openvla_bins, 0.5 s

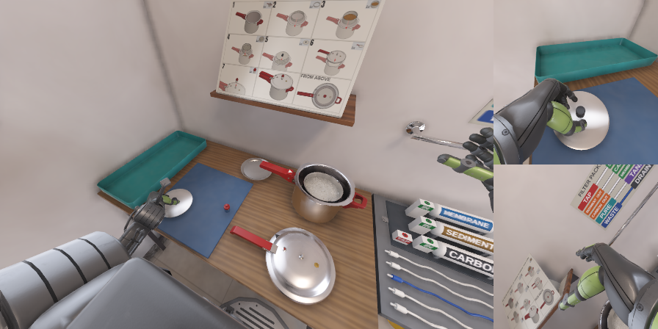R 374 -29 278, -46 -72 53, 89 -38 25, 96, tips 15 -12 123, 21 106 124, 4 106 125, -13 107 122, -28 104 102. L -320 147 699, 26 21 94, 90 30 -32, 27, tips 15 -18 125, 15 -76 126, 6 -43 74, -10 -40 66, -21 -39 60. Base. Head 26 44. Camera 645, 0 -72 -69

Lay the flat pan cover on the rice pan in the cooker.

128 128 128 128 128 128 255 128 128 128 128 128 128 128 128 128 128 128 128 128 128 128 131 134 142 128 128 128 46 128 123 128 128 134 128 128 128 128 128 128 128 128 128 128 128 128 128 128 128
